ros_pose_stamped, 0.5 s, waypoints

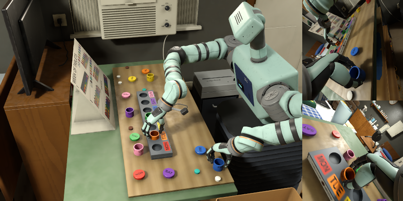R 574 153 55, 0 0 -100, 96 26 0, 39, tips 12 12 104, 18 64 106, 3 64 105. L 364 334 38, 0 0 -100, -71 71 0, 35, tips 13 -15 105, 18 -62 106, 3 -62 105. Base. Camera 734 1069 871, -13 -81 -57, -99 17 -1
right_pose: {position: {x: 0.5736, y: 0.1533, z: 0.0553}, orientation: {x: 0.607, y: 0.795, z: 0.000, w: 0.002}}
right_gripper: {position: 0.0394}
right_thumb: {thumb_x: 0.0121, thumb_y: 0.0124, thumb_z: 0.1045}
right_index: {index_x: 0.0179, index_y: 0.0643, index_z: 0.1055}
right_middle: {middle_x: 0.0033, middle_y: 0.0644, middle_z: 0.1054}
left_pose: {position: {x: 0.3638, y: 0.3341, z: 0.0380}, orientation: {x: -0.384, y: 0.924, z: -0.002, w: 0.000}}
left_gripper: {position: 0.0347}
left_thumb: {thumb_x: 0.0128, thumb_y: -0.0149, thumb_z: 0.1046}
left_index: {index_x: 0.0179, index_y: -0.0621, index_z: 0.1057}
left_middle: {middle_x: 0.0033, middle_y: -0.0623, middle_z: 0.1047}
base: {forward: 0.0000, left: 0.0000, turn_left: 0.000}

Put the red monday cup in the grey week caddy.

right_pose: {position: {x: 0.5453, y: 0.0820, z: 0.0843}, orientation: {x: 0.590, y: 0.807, z: -0.002, w: -0.002}}
right_gripper: {position: 0.0551}
right_thumb: {thumb_x: 0.0122, thumb_y: 0.0046, thumb_z: 0.1045}
right_index: {index_x: 0.0179, index_y: 0.0729, index_z: 0.1055}
right_middle: {middle_x: 0.0033, middle_y: 0.0730, middle_z: 0.1054}
left_pose: {position: {x: 0.3661, y: 0.3314, z: 0.0674}, orientation: {x: -0.391, y: 0.920, z: -0.003, w: -0.001}}
left_gripper: {position: 0.0163}
left_thumb: {thumb_x: 0.0148, thumb_y: -0.0370, thumb_z: 0.0993}
left_index: {index_x: 0.0176, index_y: -0.0465, index_z: 0.1016}
left_middle: {middle_x: 0.0040, middle_y: -0.0538, middle_z: 0.1029}
